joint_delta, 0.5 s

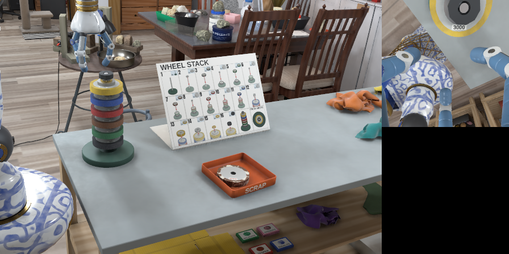R joints -45 0 16 93 0 86 100, 237 321 337, 0 1 -100, 78 -63 -1, 69, tips 0 -42 147, 37 21 147, -37 21 147. Torso joints 533. Base. Camera 477 -881 732, 4 90 -44, 100 -2 6

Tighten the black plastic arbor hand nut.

R512392482587526526375501t500501500i500500500m500500500 B500500500
